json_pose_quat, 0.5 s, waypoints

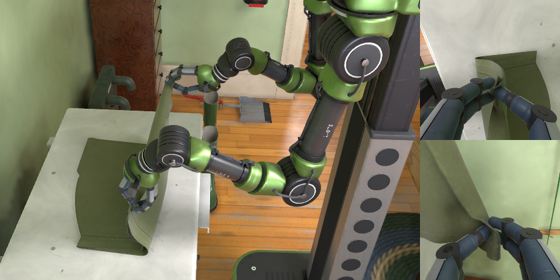R 488 -156 1131, 97 -12 -20, 20 -5 98, 0, tips 0 -5 146, 12 6 147, -12 7 148. L 544 267 1018, 11 -2 -99, 95 -30 11, 0, tips 0 14 143, 12 -1 146, -12 0 145. Base. Camera 395 1163 1929, -2 -79 -61, -100 0 4
{"right": {"position": [0.488, -0.156, 1.131], "rotation": [0.468, 0.588, 0.507, 0.423], "gripper": 0.000, "thumb": [0.000, -0.005, 0.146], "index": [0.012, 0.006, 0.147], "middle": [-0.012, 0.007, 0.148]}, "left": {"position": [0.544, 0.267, 1.018], "rotation": [0.039, 0.804, 0.592, 0.040], "gripper": 0.000, "thumb": [0.000, 0.014, 0.143], "index": [0.012, -0.001, 0.146], "middle": [-0.012, 0.000, 0.145]}, "base": [0.000, 0.000, 0.000]}

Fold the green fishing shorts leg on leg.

{"right": {"position": [0.468, -0.155, 1.133], "rotation": [0.483, 0.575, 0.506, 0.424], "thumb": [0.000, 0.020, 0.131], "index": [0.012, -0.014, 0.137], "middle": [-0.012, -0.015, 0.136]}, "left": {"position": [0.535, 0.269, 1.019], "rotation": [0.048, 0.803, 0.593, 0.051], "thumb": [0.000, -0.005, 0.134], "index": [0.012, 0.015, 0.137], "middle": [-0.012, 0.014, 0.137]}}
